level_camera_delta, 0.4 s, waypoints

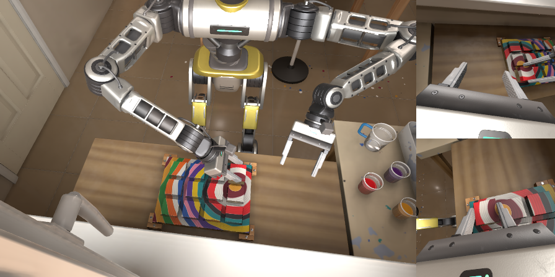R 80 778 382, 66 74 -9, -13 0 -99, 49. L 247 709 361, -31 70 -64, -90 0 43, 80. Base. Camera 1643, -1 84 54, 100 2 0

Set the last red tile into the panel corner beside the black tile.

R501508500499500500490 L500500500 B499500500
